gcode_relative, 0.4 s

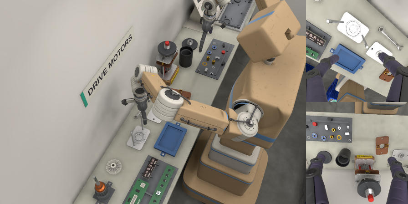R 341 -214 315, 0 0 -100, 0 100 0, 126, tips 0 -74 146, 0 74 147. L 464 265 204, -1 0 -100, 62 -79 0, 82, tips 0 53 146, 0 -46 146. Base. Camera 59 874 1388, 28 -49 -83, -89 -45 -4

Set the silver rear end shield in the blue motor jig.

T1 G91 G1 X0.0 Y0.4 Z0.1
T2 G91 G1 X20.1 Y33.4 Z-13.2 A-0.1 B0.1 C7.7 S59.9
T2 M100 (thumb) 0.0 -9.8 -5.6
T2 M100 (index) 0.0 7.8 -9.6
